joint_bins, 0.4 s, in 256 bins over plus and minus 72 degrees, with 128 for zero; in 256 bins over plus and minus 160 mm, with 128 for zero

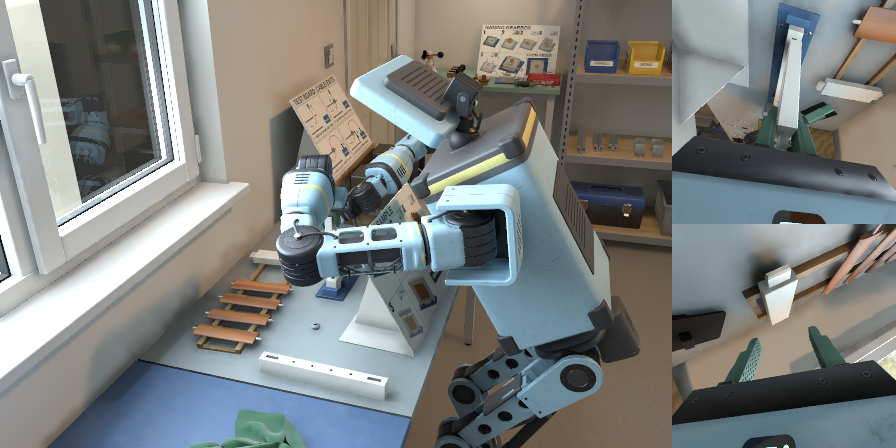R joints 117 49 -114 115 6 -41 -69, 599 -158 98, 79 36 -50, -23 93 30, 66. L joints 112 23 -73 105 91 -75 -10, 470 -35 211, 1 -50 -87, 100 0 1, 19. Torso joints 360. Base. Camera -80 1416 914, 32 -85 -42, -94 -34 -3

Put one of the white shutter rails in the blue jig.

128 128 128 128 128 128 128 154 126 128 127 128 127 129 127 18 128 128 128 128
